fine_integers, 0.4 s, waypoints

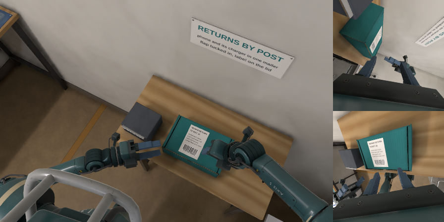R 420 -162 156, 6 40 -91, 0 -92 -40, 49. L 376 21 149, 56 -82 -10, 17 -1 99, 66. Base. Camera 166 -141 1055, 35 19 -92, 38 -93 -4
41990,-16156,15643,-27260,212,-862,4896,37566,2058,14941,15778,5989,3510,6555,0,0,0

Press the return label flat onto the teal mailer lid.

41535,-18668,16809,-27301,204,-795,6831,37550,2048,14916,15770,5996,3505,6555,-14,2,0
